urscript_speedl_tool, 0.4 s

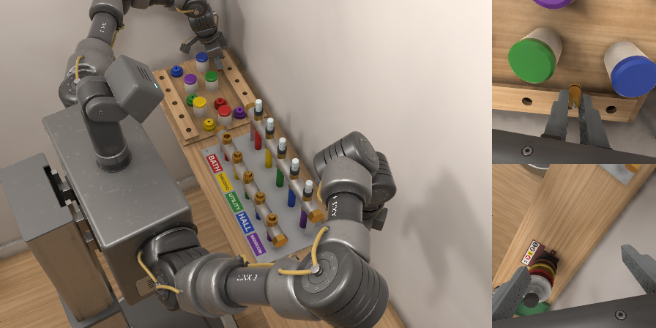R 207 1035 565, 0 100 0, 34 0 94, 110. L -103 1362 1397, 21 98 6, -28 0 96, 14. Base. Camera 1422, -1 81 59, 100 1 0

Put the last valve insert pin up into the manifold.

speedl(in_tool([0.000, 0.000, 0.000, 0.00, 0.00, 0.00]), a=5) # right
rq_move(0) # right
speedl(in_tool([0.000, -0.144, -0.139, 0.06, 0.01, 0.25]), a=5) # left
rq_move(239) # left
set_base([0.000, 0.000, 0.000])
